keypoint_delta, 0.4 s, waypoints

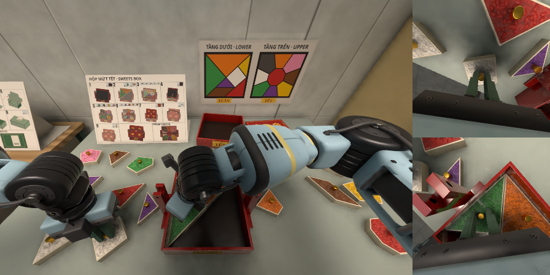R -64 405 170, -25 96 14, 49 0 87, 22. L -254 412 99, 5 99 -15, 95 0 32, 13. Base. Head 0 41. Camera 452, 0 66 75, 100 0 0

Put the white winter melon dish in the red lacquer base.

R500494499500500500500500500 L500494500487500496512500504 B500500500
